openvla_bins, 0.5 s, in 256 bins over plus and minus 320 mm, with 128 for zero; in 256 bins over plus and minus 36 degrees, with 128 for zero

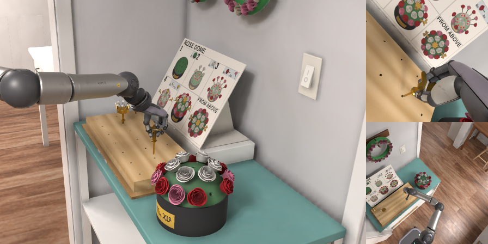R -85 33 1292, -5 90 44, 88 -16 45, 8, tips 12 27 104, 20 49 106, 6 46 105, -8 34 53. Base. Camera 1503, 3 -92 -39

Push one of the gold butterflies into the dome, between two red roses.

128 122 125 128 128 128 0 128 128 128 128 128 128 128 128 128 128 128 127 128 128 128
